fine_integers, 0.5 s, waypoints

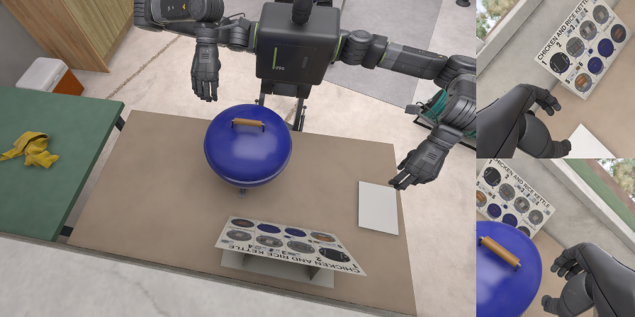R 365 -231 423, -1 -1 -100, 100 8 -1, 40, tips 15 20 124, 21 74 125, 4 74 125, -12 74 122, -28 77 109. L 493 368 302, 0 -1 -100, -93 37 -1, 49, tips 15 -15 125, 24 -79 126, 6 -79 126, -10 -40 66, -21 -39 60. Base. Camera 858 -40 973, -44 -12 -89, -20 98 -3
36464,-23097,42347,-21250,-23068,197,3960,1523,1951,12414,2125,7409,12540,411,7414,12517,-1199,7427,12184,-2750,7678,10928,49320,36836,30227,17582,-26026,105,4896,1524,-1494,12494,2404,-7884,12565,644,-7896,12581,-971,-4032,6577,-2125,-3861,5951,0,0,0

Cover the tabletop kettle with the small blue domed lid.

36354,-23861,42671,-21264,-23062,281,3991,1534,1928,12415,2189,7339,12556,414,7432,12523,-1197,7445,12187,-2743,7714,10938,49350,36877,30200,17582,-26021,92,4838,1521,-1523,12492,2402,-7903,12566,639,-7844,12533,-981,-3971,6507,-2055,-3850,5870,-4,13,-1
